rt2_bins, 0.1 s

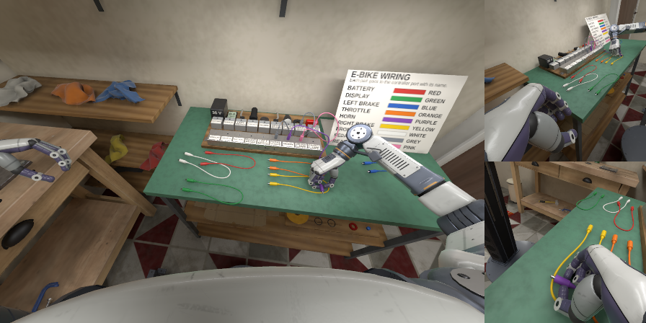R 402 -309 -4, -44 0 -90, 1 100 0, 4, tips 18 32 106, 18 58 108, 6 44 74, -10 40 66, -22 39 59. L 390 479 183, -25 -49 -84, -75 64 -15, 24, tips 15 -28 124, 21 -66 125, 4 -66 125, -12 -67 122, -27 -69 109. Base. Camera 125 -4 538, 61 -3 -79, -5 -100 0

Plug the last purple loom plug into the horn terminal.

0 128 128 128 128 128 128 251 128 126 128 127 130 128 128 128 128 128 128 128 128 128 128 128 128 128 128 128 128 193 128 128 128 128 128 128 128 128 128 128 128 128 128 128 128 128 128 128
